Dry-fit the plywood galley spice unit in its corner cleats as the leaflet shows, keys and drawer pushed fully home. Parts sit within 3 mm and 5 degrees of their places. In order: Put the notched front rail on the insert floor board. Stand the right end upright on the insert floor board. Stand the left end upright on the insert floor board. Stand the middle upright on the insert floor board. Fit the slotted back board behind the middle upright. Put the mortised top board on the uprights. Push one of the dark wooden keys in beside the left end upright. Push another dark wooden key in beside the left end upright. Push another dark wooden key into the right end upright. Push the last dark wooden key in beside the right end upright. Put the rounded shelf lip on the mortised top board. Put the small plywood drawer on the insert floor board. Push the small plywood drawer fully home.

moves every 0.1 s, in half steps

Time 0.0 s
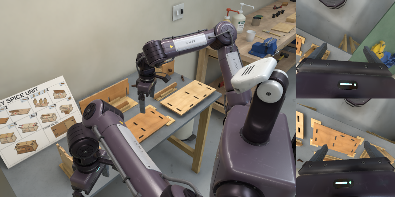C536 R496656453500600500466500406110e570583468 L458652345500600500466500406110e509582288

R502498499 L502498499
L503502491499502502500
L504508478497506505500e515492495
L504514457494514508500e525492480
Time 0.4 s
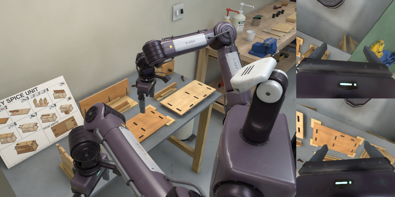C536 R496656453500600500466500406110e570583468 L458654341497600498463497407110e511581287

L505522434491524513500e529502460
L504530417491528517500e542504447
L503532407489530520500e548514437
L503532407490532522500e547528427
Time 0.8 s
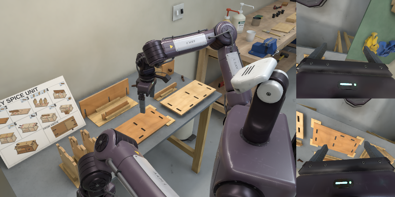C536 R496656453500600500466500406110e570584468 L459661323483598493444484418110e520583274

R502500499 L503532409491532524500e557530428
L503530415492528521500e565528438
L504526425495526518500e563532445
L504518444496520516500e549534456
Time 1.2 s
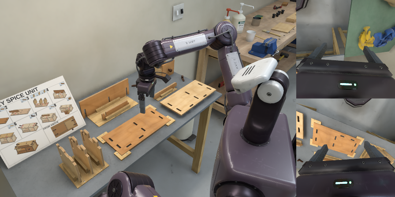C536 R496656453500600500466500406110e570584468 L459667305467594495432472433110e535591259

L503512463497512511500
L502506480497506505500
hold
hold
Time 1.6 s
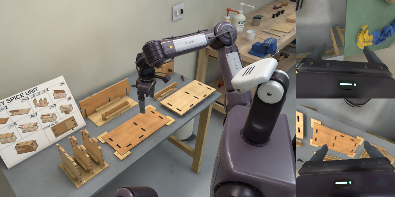C536 R496656453500600500466500406110e570584468 L459669302463593495430469436110e539595255

hold
hold
hold
hold
L504496501
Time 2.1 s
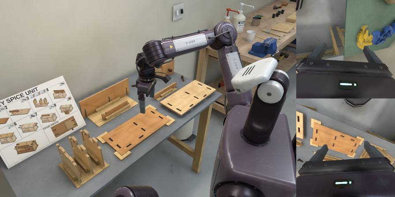C536 R496656453500600500466500406110e570584468 L459669302463593495430468436110e539595255

hold
L504498501
hold
hold
hold
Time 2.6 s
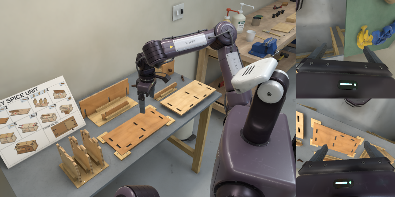C536 R496656453500600500466500406110e570584468 L460668302463593495430468436110e539595255

R504492501e498492499 L502490499e496492501
R504478501e498480499 L502478499e496480501
R502466499e496468499 L504466501e496466501
R502456499e495460497 L504456501e497458503
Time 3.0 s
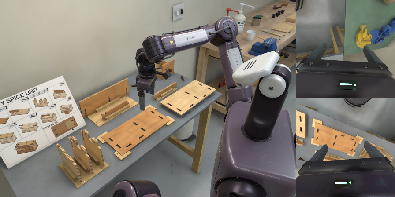C536 R496650453500600500466500406110e570579468 L460663302463593495430468436110e540591255

R502448501e496456495 L502448499e499454504
R502454501e497458497 L502452499e499456502
R502460499e496460499 L504458501e496458501
R502458501e496460499 L504458501e496458501
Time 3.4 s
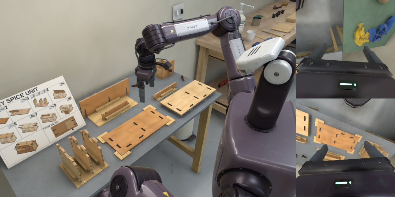C536 R496640453500600500466500406110e570570467 L460652302463593495430468436110e540582255

R502456501e498458499 L502456501e496458501
R504458501e498458499 L502458499e496458501
R504460499e496460499 L504460499e496458501
R502462499e496462499 L504460501e496458501
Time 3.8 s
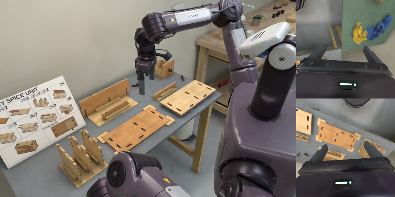C536 R496631453500600500466500406110e570560467 L460643301463593495430468436110e540573255

R502460501e496462499 L502460501e496458501
R502460501e496460499 L502460501e494458502
R502460501e498460499 L502458499e496458501
R504462501e498462499 L504460499e496460501
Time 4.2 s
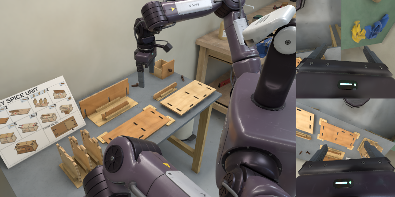C536 R496622453500600500466500406110e570551467 L460634302463593495430468436110e540564255

R504466499e496464501 L504466501e494462502
R504478499e495472506 L502478501e492468500
R502492501
hold
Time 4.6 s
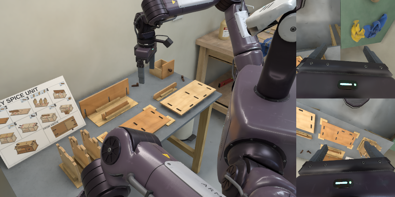C536 R496618453500600500467500406110e570546468 L460631302463593495430468436110e539557255

hold
hold
hold
B501499500
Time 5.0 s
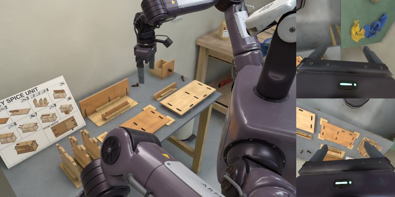C536 R496618453500600500466500406110e570546468 L460631302463593495430468436110e539558255

B504494499
B510485496
B517475494
B523466492
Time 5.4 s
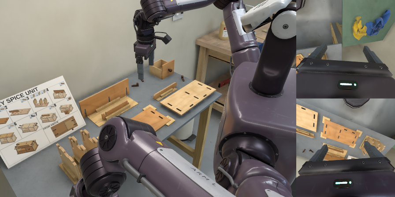C536 R495618462500600501465501406110e569546475 L457631311463593496429469437110e536557263

B528459490
B531454488
B533450487
B535448487
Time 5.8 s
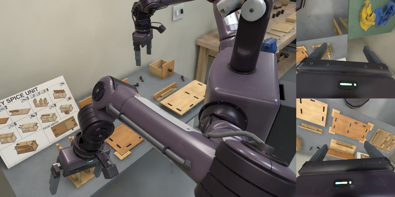C536 R492618492500600500462500408110e567546499 L448631343463593496427469440110e527557288

B535448487
B533450488
B530454489
B527460490
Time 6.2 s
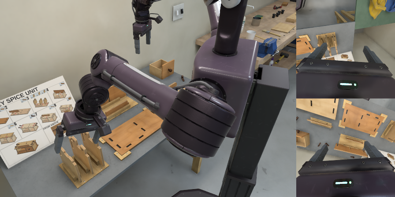C536 R491619521500600500458500409110e566546526 L442631374463593498425468443110e518558316

B522467491
B516476494
B510485497
L503500489
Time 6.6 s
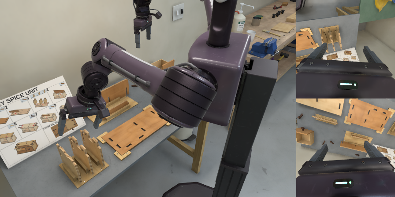C536 R491618534500600499457500410110e567546540 L439630387463593498424468444110e514558330

hold
hold
hold
hold
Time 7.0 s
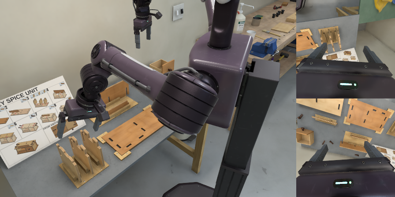C536 R491618532500600500457500410110e566546539 L440631385463593499424469443110e514558331

hold
hold
hold
hold
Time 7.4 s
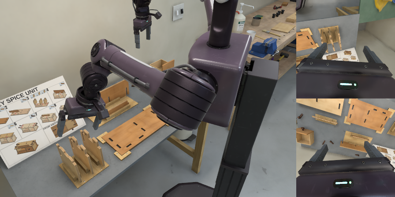C536 R491618533500600500457500410110e566546540 L439631386463593498424468444110e514558331

hold
hold
R503500503
R505496511501502502500
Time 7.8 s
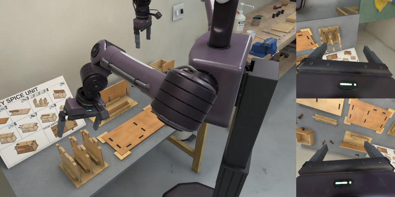C536 R491618533500600500457500410110e566546540 L439631386463593499424469444110e514558331

R508492519499502504500
R513488523499504504500
R518484530500506506500
R520482538500506508500e531500505
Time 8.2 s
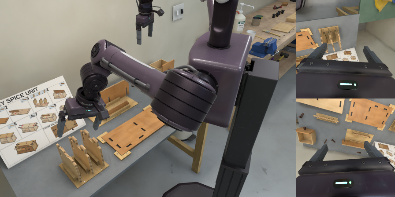C536 R493615539496600500454498411110e571546541 L439631386463593499424468444110e514558331

R522482544499506509500e537500505
R525482549497506511500e542506508
R531482553498508513500e549510510
R536482556498508513500e552514511
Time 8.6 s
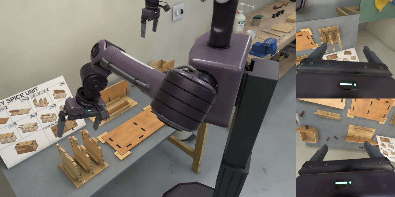C536 R499611550487599498449492414110e582548543 L439631386463593499424469444110e514558331

R538484555496508514500e554520513
R542488554495508516500e557526514
R543494552495506516500e559532515
R542500548493504517500e557538516
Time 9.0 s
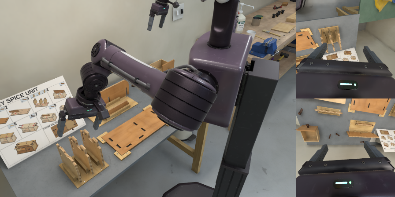C536 R507610562474596494447481417110e596554547 L440630386463593499424468444110e514558331

R538508543491504517500e555546517
R534516536489502518500e551554518
R530522529487498521500e548562519
R520528519487496521500e541568519
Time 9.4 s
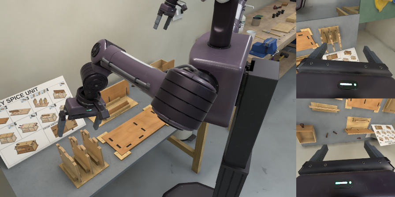C536 R514614570460590485451465420110e608567551 L440630386463593499424468444110e514557331

R509534508487492521500e529572520
R494538495487488521500e518580524
R483540484488484522500e507580523
R470540471488480522500e496580522
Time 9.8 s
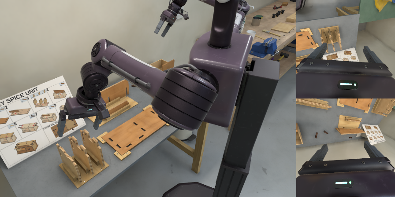C536 R512623569447580471467450420110e613585556 L440630386463593498424468444110e514557331

R457536457490476522500e480576523
R445532444492472521500e464576526
R435526432494468521500e450576528
R430522421494466521500e438568523
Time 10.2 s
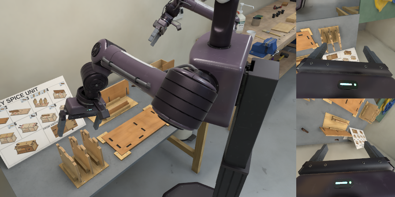C536 R498630556444569454495441419110e606602561 L440630386463593498424468444110e514558331

R422520411496464520500e425558521
R418526404496462516500e409548517
R419532399497462509500e395534513
R424540402499466502500e391524506
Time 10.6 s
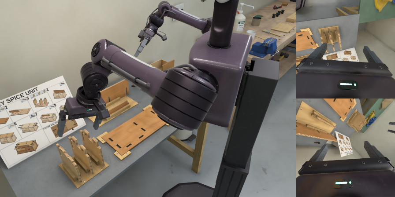C536 R480636534454562436524439424110e586612565 L439630386463593498424468444110e514557331

R431548406501470498500e393512499
R441554411505470494500e395504491
R451556415508472493500e400490487
R459558421515474493500e402484482
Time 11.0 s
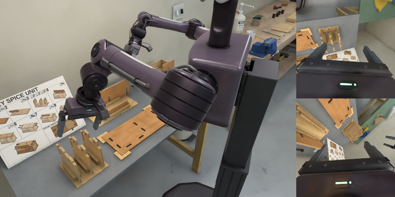C536 R467649515472567431538442428110e563613563 L439631386463593498424468444110e514558331

R466554431519474492500e406480472
R472554442522474491500e408468467
R478552455525476494500e419466466
R480546469528478496500e424462463
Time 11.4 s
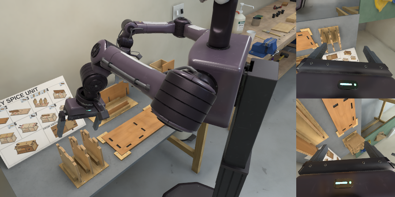C536 R460661503489579440550452428110e543607557 L439630386463593499424468444110e514558331

R484540482530480495500e429460459
R486536494532482496500e437460459
R485530505533484498500e447454458
R485524513533486498500e454456458
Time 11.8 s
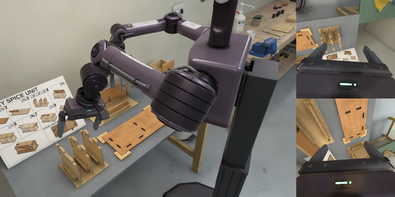C536 R456669502499592461559469425110e530597548 L439631386463593499424469444110e514558331

R486514521531486499500e457462455
R485508526530488501500e464468459
R485504527528490502500e469470459
R488498529525490501500e476470463
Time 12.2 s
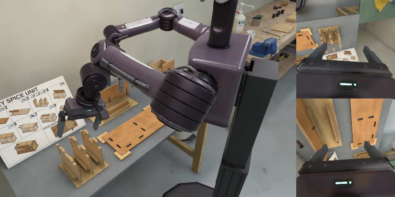C536 R452671508501598482566486426110e523589539 L439631386463593499424468444110e514558331

R488494529523492501500e479474465
R489492526520494502500e482480470
R490492522516496504500e484484474
R493492517513496502500e487488477
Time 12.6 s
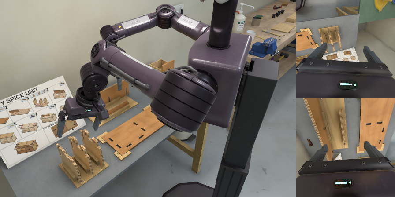C536 R448670513500600496569497428110e520584533 L439630386463593499424468444110e514558331

R496492514511498501500e490492482
R500494508e492498488
Re496500493
hold
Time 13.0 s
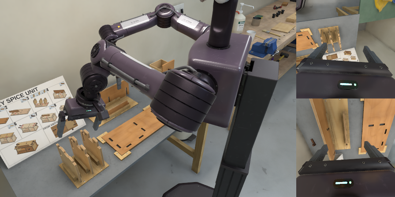C536 R448669514500600500569500428110e519582531 L439631386463593499424469444110e514558331

hold
R502500501
hold
R504504501500498500460
R504512501500498500460
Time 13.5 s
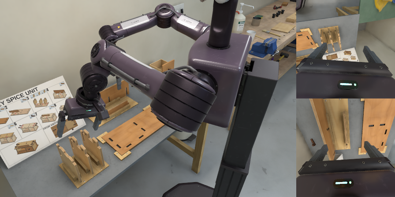C536 R448670514500600500570500429110e519583531 L439631386463593499424468444110e514558331

R504528501501500502460e495510497
R504550501e490520495
R504568501
R502580501500500500460
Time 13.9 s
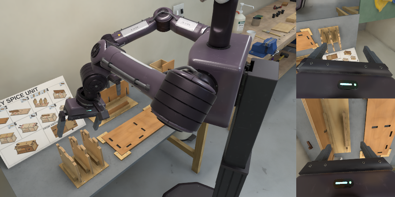C536 R448683514500600500570500428080e517587531 L439631386463593499424468444110e514558331

R502582501500500500460
R504572501501500502463
R504556501
R504536501
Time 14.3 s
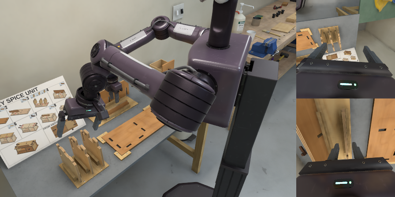C536 R448698514500600500570500428036e515597530 L439631386463593499424468444110e514558331

R504518501
R504506501
R502500501
hold
hold
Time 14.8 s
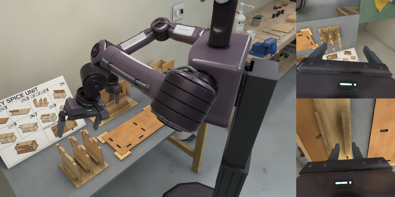C536 R448699515500600500570501429036e515598530 L439631386463593499424468444110e514558331

hold
hold
R507496502
hold
hold
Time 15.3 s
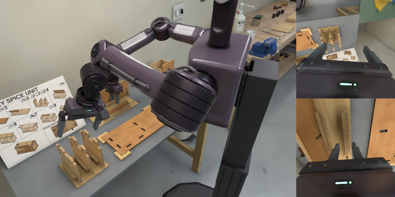C536 R448699515499600500570501429036e515598531 L439631386463593499424468444110e514558331

hold
R504508501
R504520501
R502536501
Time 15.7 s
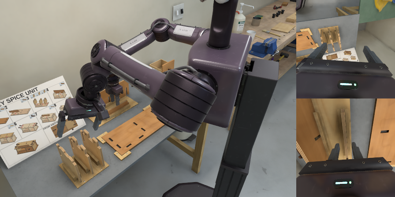C536 R448702515499600500570501428036e515599530 L439631386463593499424468444110e514558331

R502548501
R502548499
R504542499500500500464
R504530499
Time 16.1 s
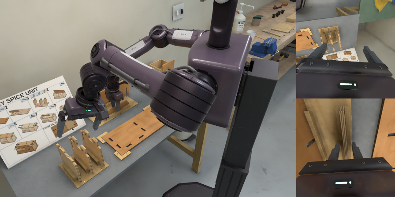C536 R448713515500600500570500429036e514606527 L439631386463593499424468444110e514558331

R502516501
hold
R504500501
R504498501
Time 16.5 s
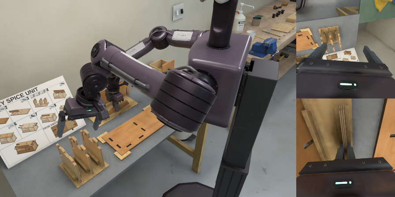C536 R448714515500600500570500429009e513608527 L439631386463593499424468444110e514558331

hold
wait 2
R502490501e494492494
R504478501
R504464501
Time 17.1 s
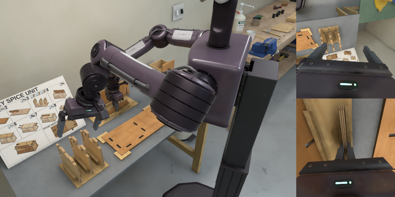C536 R448712515500600500570500429009e513606527 L439631386463593499424469444110e514558331

R506458498
R513466481
R524480463
R537492436
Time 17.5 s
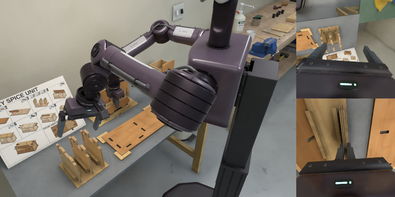C536 R451705511500600500570501429009e515601530 L439631386463593499424468444110e514558331

R546500413
R550504403e492500488
R552506403
R552504403
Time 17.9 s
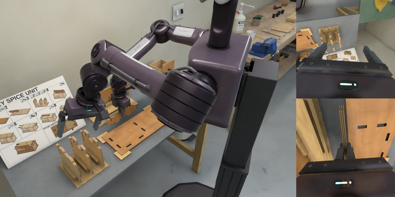C536 R461706490500600501570501429009e514601529 L439631386463593499424469444110e514558331

R550504405
R552506404
R550504405e478512456
R549504408
